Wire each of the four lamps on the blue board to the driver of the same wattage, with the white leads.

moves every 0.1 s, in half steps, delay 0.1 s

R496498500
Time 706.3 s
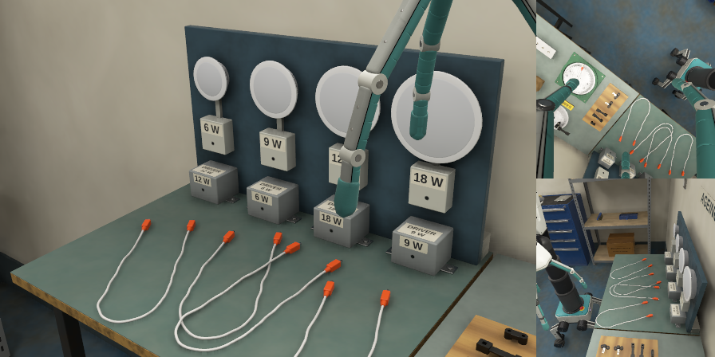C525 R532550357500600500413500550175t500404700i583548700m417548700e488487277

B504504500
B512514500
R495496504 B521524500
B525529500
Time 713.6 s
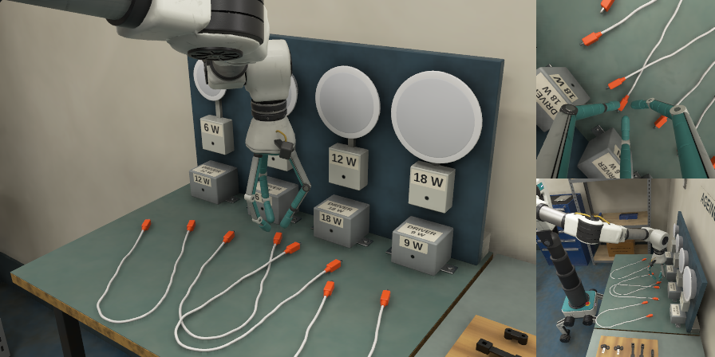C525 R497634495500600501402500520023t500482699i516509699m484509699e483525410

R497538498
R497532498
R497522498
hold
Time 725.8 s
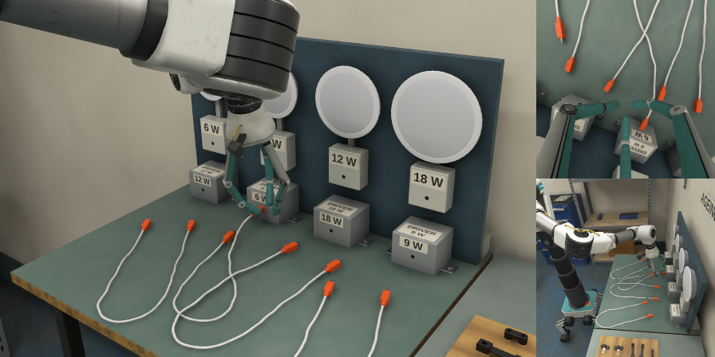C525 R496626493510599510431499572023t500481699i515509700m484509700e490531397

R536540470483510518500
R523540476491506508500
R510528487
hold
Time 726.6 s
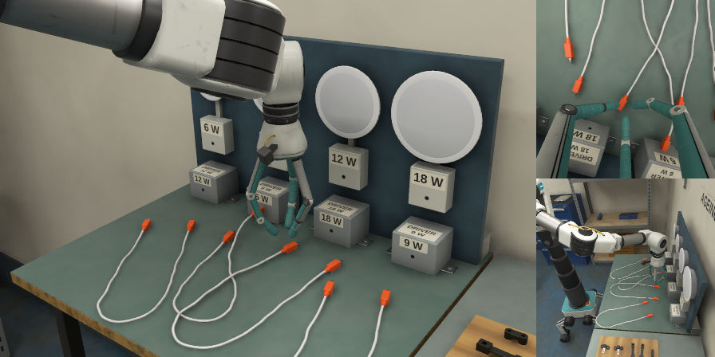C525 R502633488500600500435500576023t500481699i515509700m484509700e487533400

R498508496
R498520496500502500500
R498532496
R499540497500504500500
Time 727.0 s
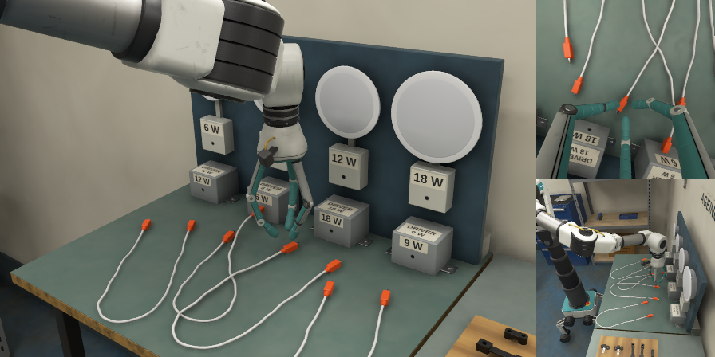C525 R502636487500600500435500576023t500481699i515509700m484509700e486534401

R498538499
R498530499
hold
hold
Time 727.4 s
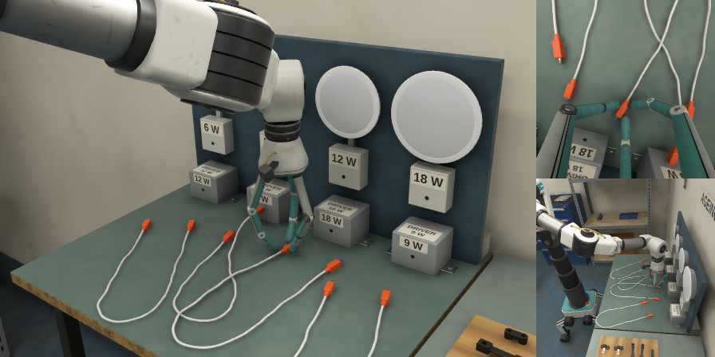C525 R502641487500600500437500577023t500481699i515509700m484509700e484537402

R497500498
Rt500503500i497499500m503499500
Rt500505500i496498500m504498500
Rt500505500i496498500m504498500
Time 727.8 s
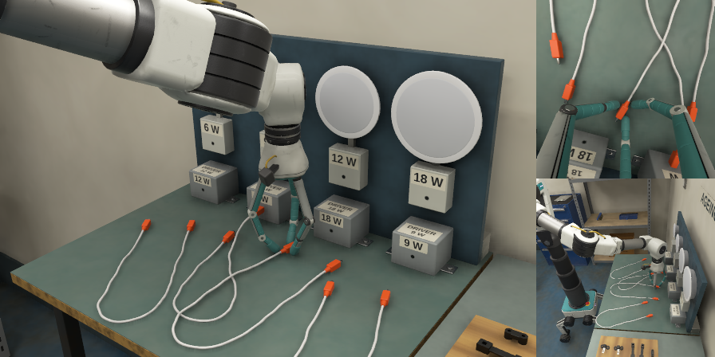C525 R503642487500600500437500577020t500483699i514508699m486508699e484537402

Rt500505500i496498500m504497500
R497500498t500499500i496497500m500499500
Rt500502499i499499499m502499499
Rt500506498i496497498m506496498
hold
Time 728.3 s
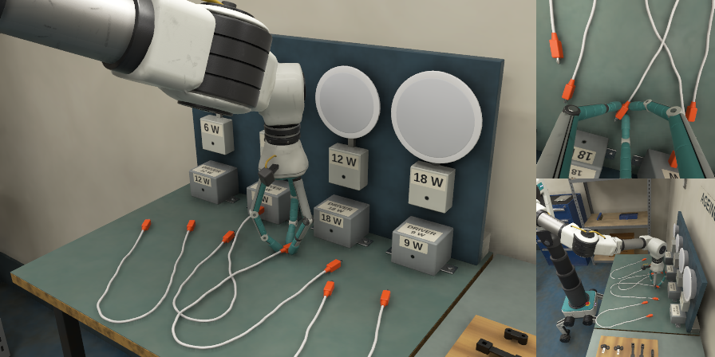C525 R503642487500600500437500577015t500486699i511507699m488508699e484537402

R497500498501500498500t500505499m504496499
R493500496510500487500
R491500492519500474500i497496499
R488502489527500465500e538508423
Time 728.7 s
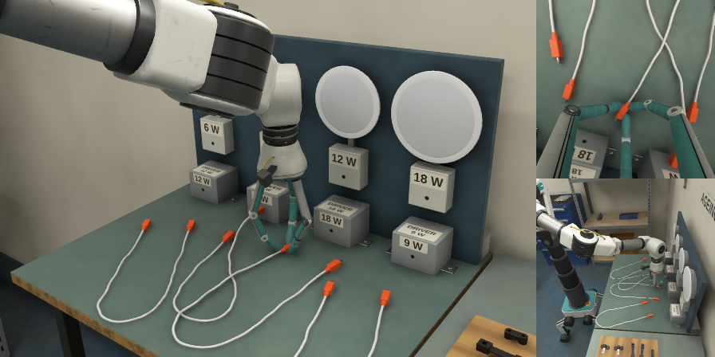C525 R503642487504600503437500577013t500487699i510507699m489507699e484537401

R488502489532500461500e533512422
R485504489535500460500
R484506491535500460500
R484508491535500460500i499497500m502496498
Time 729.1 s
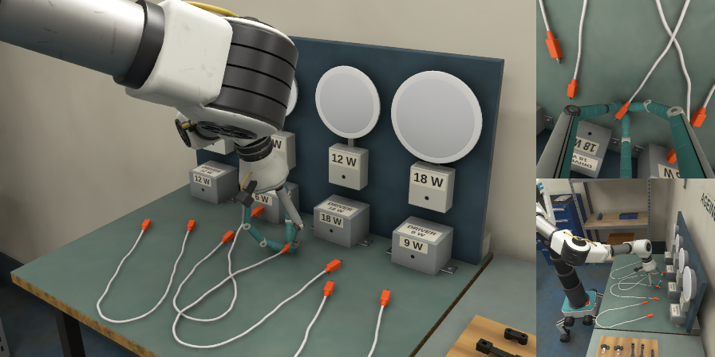C525 R503642487528594521437501578012t500486700i509506698m490507699e491540387

R486510492535498460500
R486510492535498460500i501497501m501497499
R488510493534498462500
R490508494524500470500
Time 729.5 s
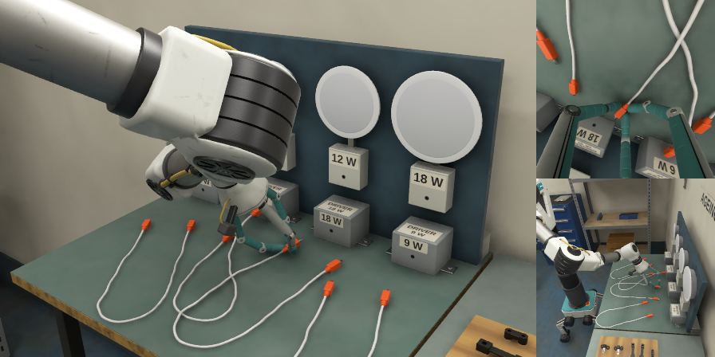C525 R502642487544582536437501577010t500486700i506505697m490506699e490545381

R493506496514500483500
hold
hold
hold
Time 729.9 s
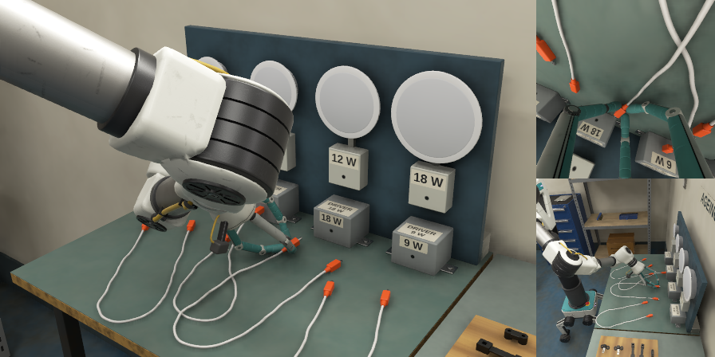C525 R502642487552575542437500577010t500485700i505505697m489505699e488550377

hold
R500490500t500513495i502495500m507494497
R501476498497498501500t500520492i495490497m515489493
R509464496493494505500t500523491i489486494m519486491
R521458491486488513500i487484492m517484491
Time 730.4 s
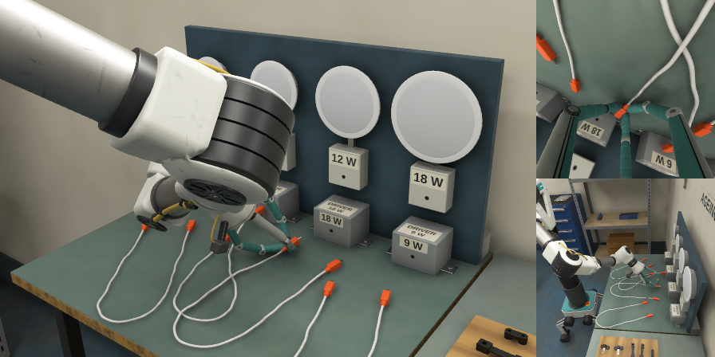C525 R502641487551575542436500577008t500487699i507506698m492506698e488549377

R531464486480482518500t500515495i494488497m507489496
R537476484475476523500i495489497m506489496
R539484485474474524500i496489497e534432497
R539486485473474526500t500518493m506488496
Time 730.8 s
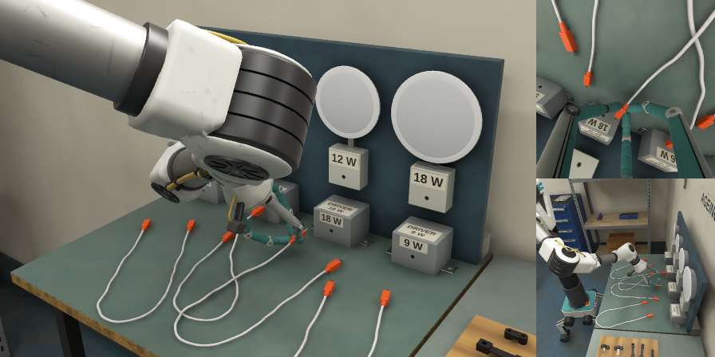C525 R507636485539584538429502570007t500487699i507505698m493506698e495539375

R540490491474476524500
R540494495475478523500t500519493i493487496m507487495
R535500507483484518500t500518493
R527506513490490510500i494486495m507486495
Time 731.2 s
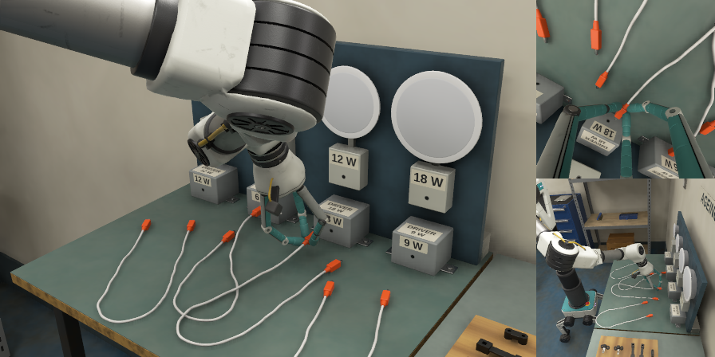C525 R513636483523593530420501560007t500487699i507505698m493505698e498531378

R516506512494494506500
R508502507t500518493i495487496m506487495
hold
hold
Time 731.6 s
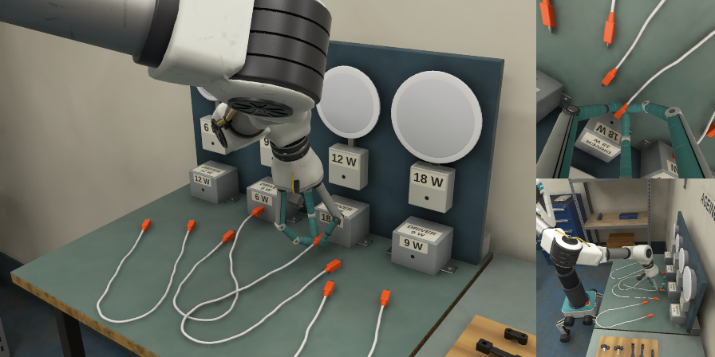C525 R515638484518594527418500557007t500486699i506504698m493504698e497531381

hold
Ri496487497m505487496
hold
R498498499
hold
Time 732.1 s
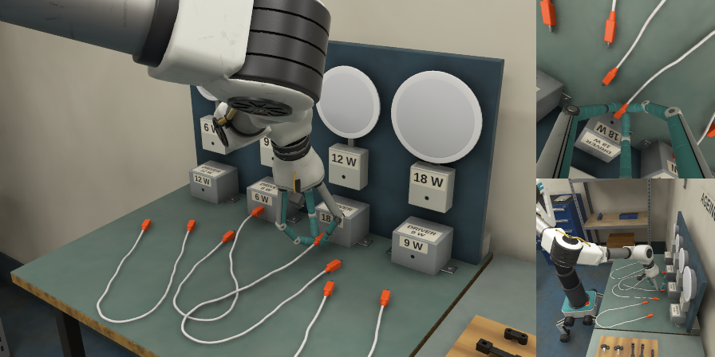C525 R515638484519594527418500557007t500486699i507504698m493504698e497531381

hold
R501498503501498498500
R504498505
R505498507501496498500
R506498510501494498500
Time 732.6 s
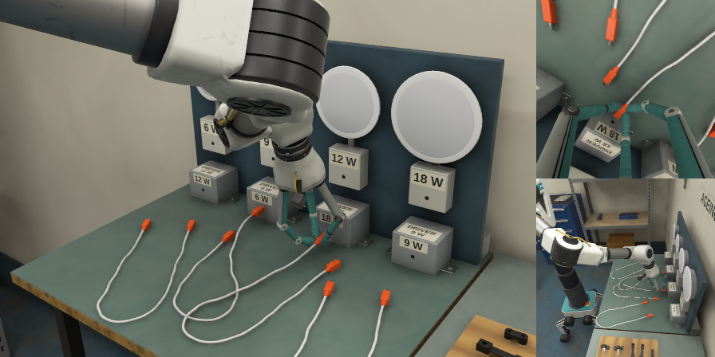C525 R516638485519594527417500556007t500486699i507504698m493504698e497531381

R506496510
R504496509
R503496506504500498500
R500496504505500496500
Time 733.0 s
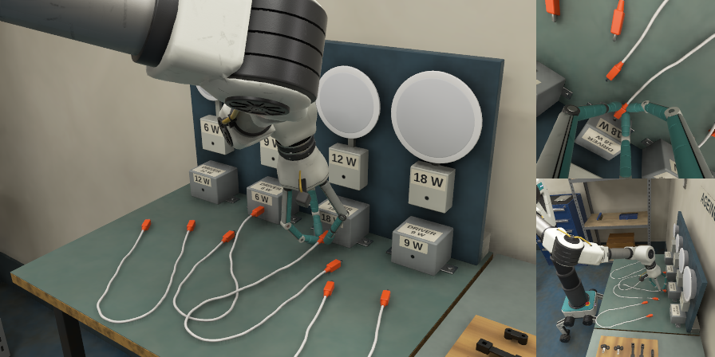C525 R518638487519594529416500554007t500486699i507504698m493505698e496531383

R499496502506500494500
R501496503506500494500t500518494i496489497m503489498
R501496503t500520492i494488495m505488496
Rt500521492i491486494m507486495
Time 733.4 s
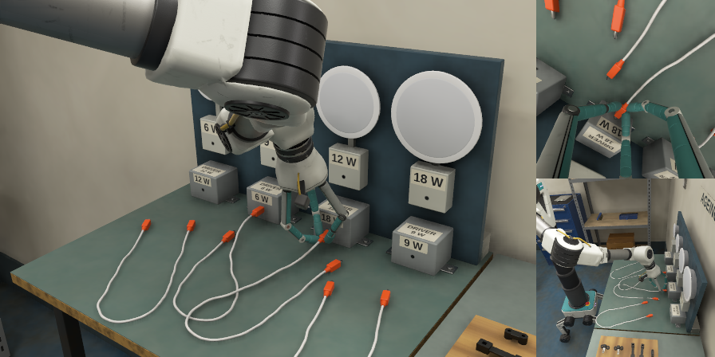C525 R518638487521593531416501554008t500486699i507504698m493505698e496532382

Rt500523491i489484493m509484494
hold
Ri490484493
Rm508483494
Rt500537482i478477486m520476487
R500494504504500498500t500546475i467472477m531471478
R501492505t500547474i467471476m531470477
